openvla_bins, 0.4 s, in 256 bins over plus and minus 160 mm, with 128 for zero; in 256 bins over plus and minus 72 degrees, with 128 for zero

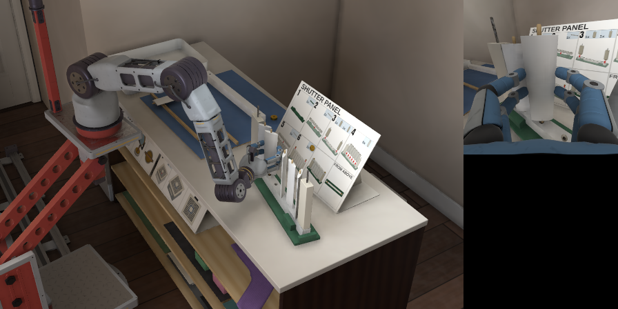R 129 -13 2154, 53 -50 69, 85 31 -43, 45, tips 18 -30 146, 18 31 146, -18 31 146, -18 -30 146. Base. Camera 1404, 0 -81 -58

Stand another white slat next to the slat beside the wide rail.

128 134 133 128 128 128 60 128 128 128 128 128 128 128 128 128 128 128 128 128 128 128
